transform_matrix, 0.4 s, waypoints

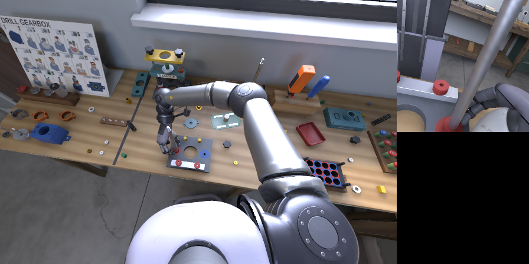R 347 64 31, -30 -37 -88, -78 63 0, 26, tips 12 19 104, 20 59 105, 5 58 105, -8 34 56. Base. Head -6 63. Camera 114 -7 616, 45 -5 -89, -10 -99 0
matrix: -0.553 -0.776 -0.303 0.347 -0.683 0.630 -0.369 0.064 0.477 0.002 -0.879 0.031; gripper: 0.026; thumb: 0.012 0.019 0.104; index: 0.020 0.059 0.105; middle: 0.005 0.058 0.105; ring: -0.008 0.034 0.056
base: 0.000 0.000 0.000
head: -0.100 1.098

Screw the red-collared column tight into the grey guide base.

matrix: -0.432 -0.870 -0.238 0.347 -0.761 0.493 -0.421 0.064 0.484 -0.001 -0.875 0.030; gripper: 0.028; thumb: 0.013 0.019 0.104; index: 0.020 0.060 0.105; middle: 0.005 0.061 0.106; ring: -0.008 0.034 0.055
head: -0.099 1.096
